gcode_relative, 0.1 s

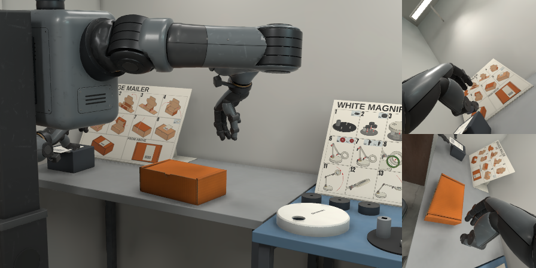R 521 -155 191, 1 -16 -99, 42 90 -14, 31, tips 17 23 123, 26 71 125, 6 71 124, -13 40 67. L 405 343 137, 86 18 -47, -48 0 -88, 40, tips 17 -19 124, 26 -75 124, 6 -75 125, -13 -40 66. Base. Camera -765 -1060 494, 77 60 -19, 62 -79 1

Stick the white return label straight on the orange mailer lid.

T1 G91 G1 X-0.1 Y-4.6 Z0.8 A-0.2 B0.5 C0.5 S31.8
T2 G91 G1 X-13.1 Y15.9 Z0.4 A-1.2 B-2.0 C2.3 S39.7
